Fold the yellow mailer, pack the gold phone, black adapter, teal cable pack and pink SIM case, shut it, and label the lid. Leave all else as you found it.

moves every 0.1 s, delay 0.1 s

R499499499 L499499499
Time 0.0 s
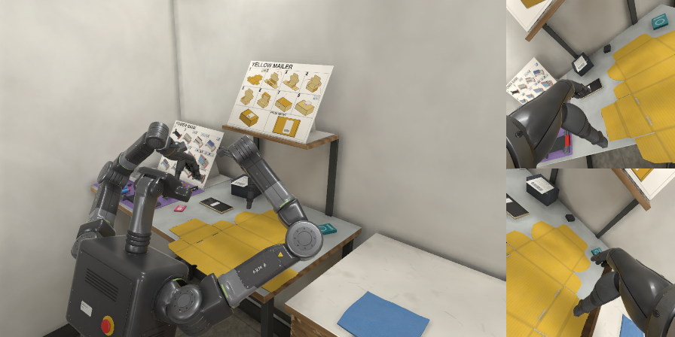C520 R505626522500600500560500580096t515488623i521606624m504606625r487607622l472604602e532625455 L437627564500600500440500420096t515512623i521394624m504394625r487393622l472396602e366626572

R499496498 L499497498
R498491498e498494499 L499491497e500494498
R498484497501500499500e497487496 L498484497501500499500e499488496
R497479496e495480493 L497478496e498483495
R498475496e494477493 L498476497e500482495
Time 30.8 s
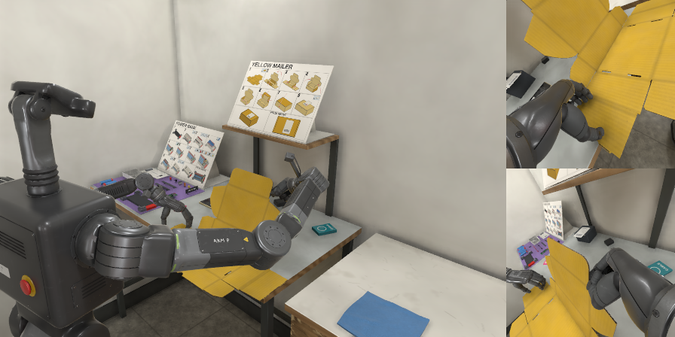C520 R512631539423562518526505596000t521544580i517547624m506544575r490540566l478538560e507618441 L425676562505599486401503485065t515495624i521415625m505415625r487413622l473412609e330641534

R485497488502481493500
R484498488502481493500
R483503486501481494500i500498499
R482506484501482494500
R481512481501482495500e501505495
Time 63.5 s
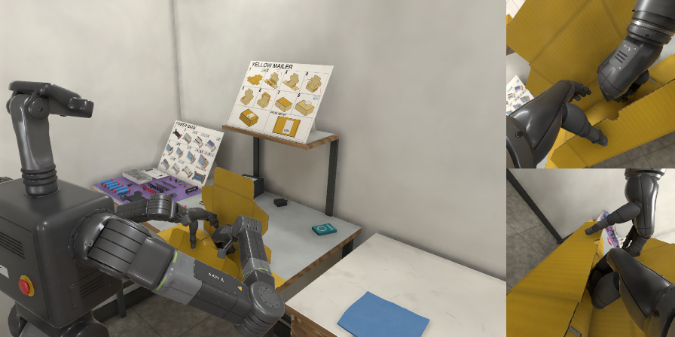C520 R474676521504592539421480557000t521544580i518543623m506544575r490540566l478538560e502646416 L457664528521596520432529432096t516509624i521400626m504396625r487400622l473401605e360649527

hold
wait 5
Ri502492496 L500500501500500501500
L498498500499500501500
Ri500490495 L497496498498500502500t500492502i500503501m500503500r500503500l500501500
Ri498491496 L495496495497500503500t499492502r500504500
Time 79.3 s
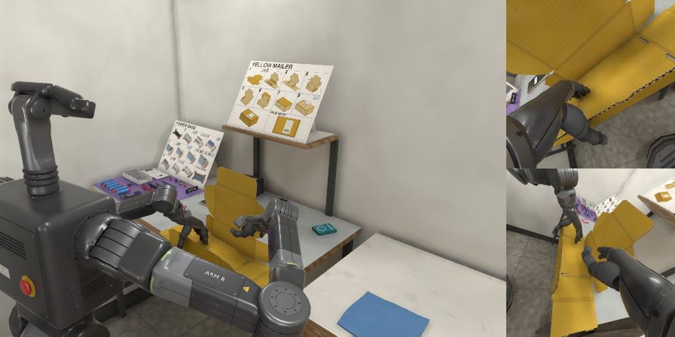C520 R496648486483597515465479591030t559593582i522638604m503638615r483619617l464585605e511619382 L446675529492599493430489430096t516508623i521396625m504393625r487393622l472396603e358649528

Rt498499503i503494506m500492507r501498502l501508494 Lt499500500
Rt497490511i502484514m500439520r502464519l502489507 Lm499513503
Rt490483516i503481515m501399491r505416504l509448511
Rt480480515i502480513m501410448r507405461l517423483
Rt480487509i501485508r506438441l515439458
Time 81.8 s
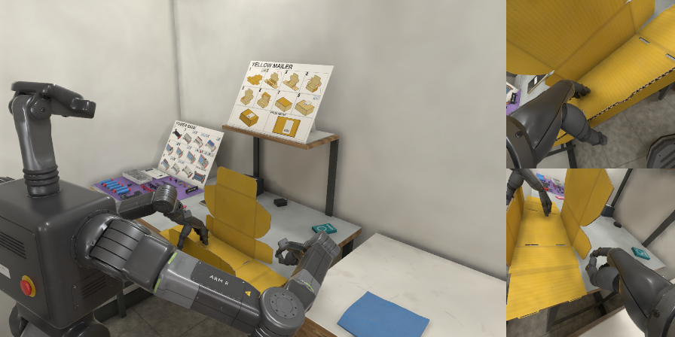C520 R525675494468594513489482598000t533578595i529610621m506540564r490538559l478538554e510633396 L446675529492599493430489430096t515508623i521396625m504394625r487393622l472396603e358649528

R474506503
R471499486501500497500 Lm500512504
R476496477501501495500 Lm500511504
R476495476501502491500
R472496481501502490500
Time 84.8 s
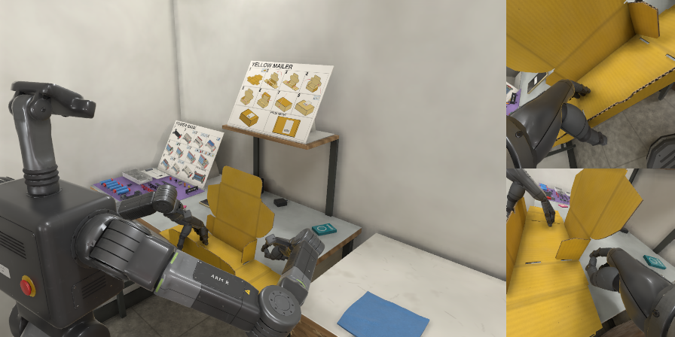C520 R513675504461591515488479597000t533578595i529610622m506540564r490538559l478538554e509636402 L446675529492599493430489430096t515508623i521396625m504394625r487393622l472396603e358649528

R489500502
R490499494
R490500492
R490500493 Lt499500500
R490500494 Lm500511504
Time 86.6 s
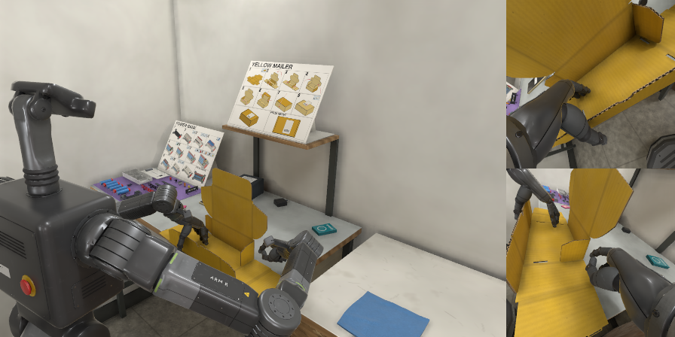C520 R511675498462591515487479597000t533578595i530610621m506540564r490538559l478538554e509636398 L446675529492599493430489430096t516508623i521396625m504394625r487393622l472396603e358649528

R485502451500496493500i499500500
R481502452500495494500e498463453
R480502453500495495500
R478503454500496495500 Lt499500500
R474503458500496496500 Lm499510503
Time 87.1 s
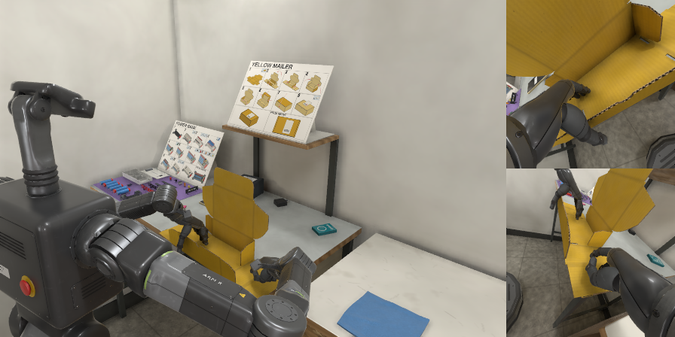C520 R504676473473595514478480596000t533578595i529610621m506540564r490538559l478538554e508620373 L446675529492599492430489430096t516508623i521396625m504393625r487393622l472396603e358649528

R467502463
R463503472
R471504496 Lm500511503
R485503521
R504501532
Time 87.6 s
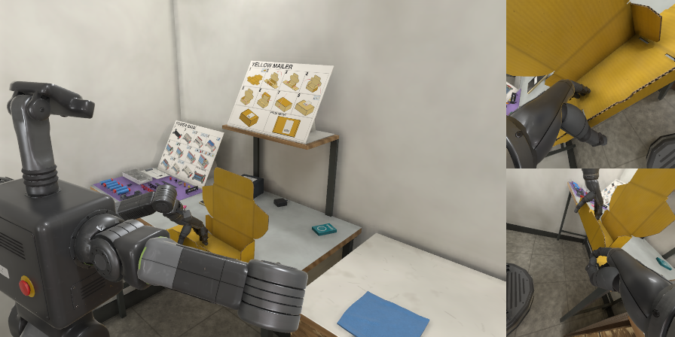C520 R489678460475596513475480595000t533578595i529610621m506540564r490538559l478538554e507594367 L445675528492599492430489430096t515508623i521396625m504393625r487393622l472396603e358649528

R517499530e497556505
R518497530498500499500e499548515
R513496533496500499500e502542524
R504495536493500499500e503540533 Lm500512503
R497493535490500500500i499500500 Lt501499500
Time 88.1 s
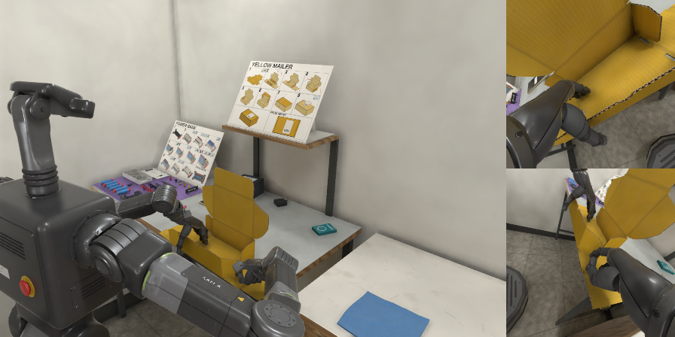C520 R495677475475596510475484595000t533578595i529609621m506540564r490538559l478538554e507621372 L446675528492599493430489430096t515508623i521396625m504393625r487393622l472396603e358649528

R491493531487500503500
R487493527485500506500
R484494521484500508500
R483494517484501509500
R482495512484501509500i501502500
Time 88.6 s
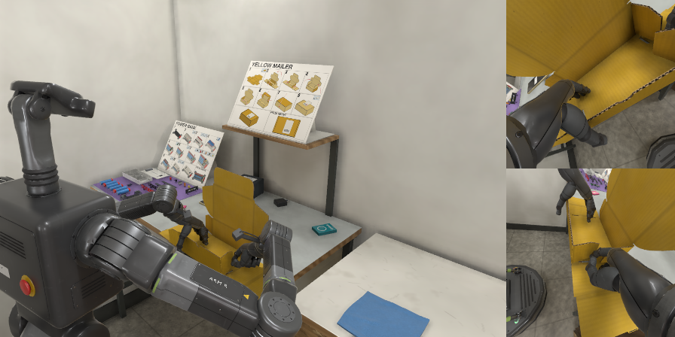C520 R489674488467593486475505597000t533578595i528608622m506540564r490538559l478538554e509634393 L446675529492599493430489430096t516508623i521396625m504393625r487393622l472396603e358649528

R480495510484502509500
R479495506484502509500i501503499 Lt500499501
R479496504484503510500i501503499
R479496500484504510500
R480496498485504509500 Lt499499500
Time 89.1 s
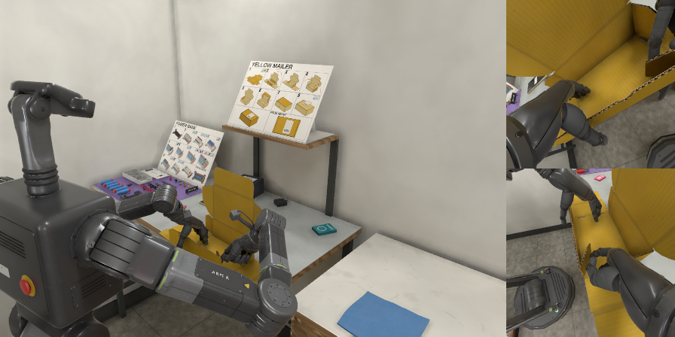C520 R479671490451579463476528593000t533578595i528611621m506540564r490538559l478538554e508637408 L446675529492599493430489430096t516509623i521396625m504393625r487393622l472396603e358649528

R487498497490502506500i501501500
Ri501500500
R505501502505498497500i500498500
R514502505512496493500
R520503504516496490500i500499500 Lt501500500
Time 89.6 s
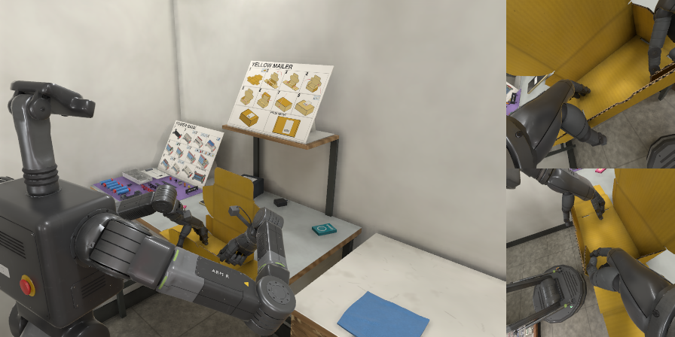C520 R476670489448575459476534591000t533578594i529611621m506540564r490538559l478538554e508638411 L446675529493599493430489430096t515508623i521396625m504394625r487393622l472396603e357649528

R522504501517496489500i500499500
R522504496517497489500i500499501 Lm499511503
R521504493517498489500
R519505490517499490500
R517505487517499490500
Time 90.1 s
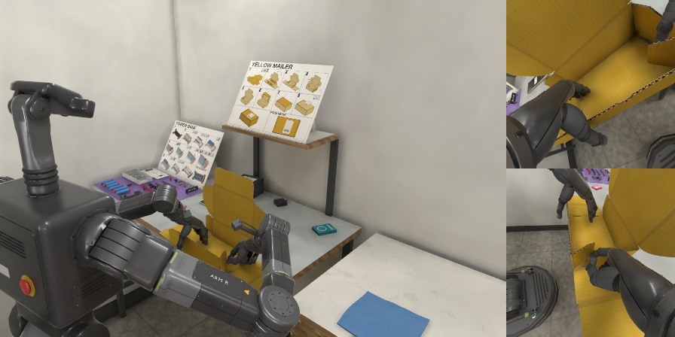C520 R488673489465592481475510596000t533578594i529610622m506540564r490538559l478538554e509636400 L446675529492599492430489430096t515508623i521396625m504394625r487393622l472396603e358649528

R518502480517498491500 Lt501499500
R520497474517496492500
R519488475515492493500
R516479481514488494500
R513474485513486495500
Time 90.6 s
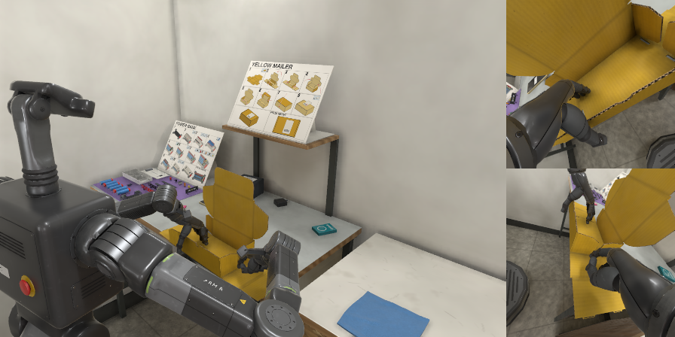C520 R497671478479597507467486593000t533578594i529609622m506540564r490538559l478538554e508627379 L446675528492599492430489430096t516508623i521396625m504394625r487393622l472396603e358649528

R513475486512486495500e500476483
R509483491508491497500
R504493497503496499500
hold
hold
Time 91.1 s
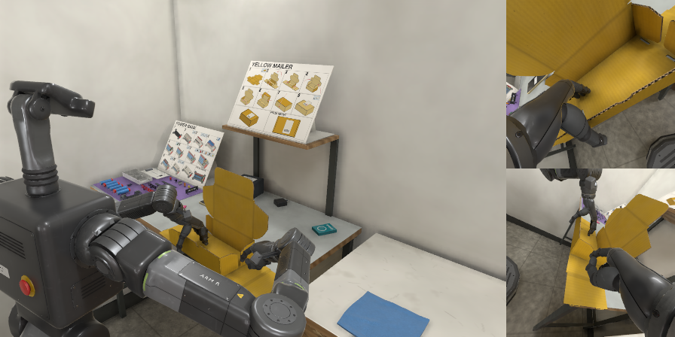C520 R502663474482597518452475584000t533578594i529609622m506540564r490538559l478538554e508618372 L446675528492599492430489430096t516508623i521396625m504394625r487393622l472396603e357649528

hold
hold
Lm500511504
hold
hold
Lm500511503
hold
Lm500511502
hold
Lt500499501
Lm500510502
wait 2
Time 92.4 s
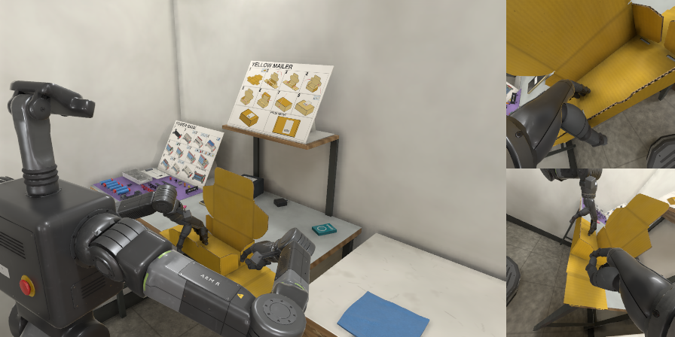C520 R502663474482597518452476584000t533578594i529609622m506540564r490538559l478538554e508618372 L446675529492599493430489430096t516508623i521396625m504394625r487393622l472396603e357649528

Lt500499500
Lt499500499
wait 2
Lt500499500m500510503
Lt500499501
hold
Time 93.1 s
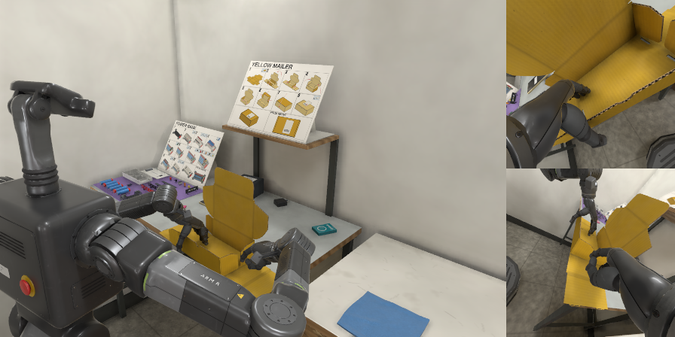C520 R502663474482597518452476584000t533578594i529609622m506540564r490538559l478538554e508618372 L446675529492599492430489430096t515508623i521396625m504394625r487393622l472396603e358649528

hold
Lt501499500
hold
hold
hold
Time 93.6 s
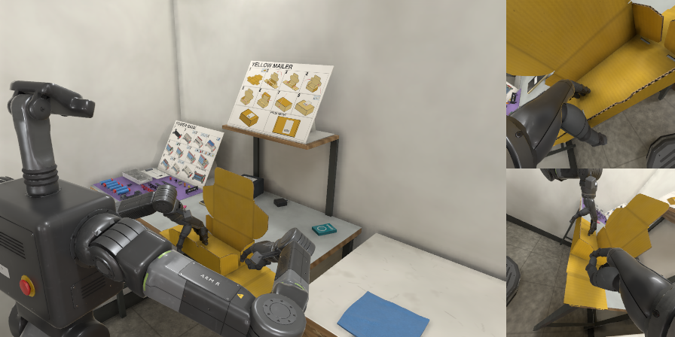C520 R502663474482597518452476584000t533578594i529609622m506540564r490538559l478538554e508618372 L446675529492599492430489430096t516508623i521396625m504393625r487393622l472396603e358649528

Rt500499502m500500501 Lm500511504
Rt499487514i498500500m500498510r500499503l500499501
Rt495462528i495498502m499508538r500498525l502495510
Rt489427528i493497502m499536555r498522555l500504539
Rt487430516i494496502m496558547r497554558l495537552
Rt487447501m497552524r495564536l495572533
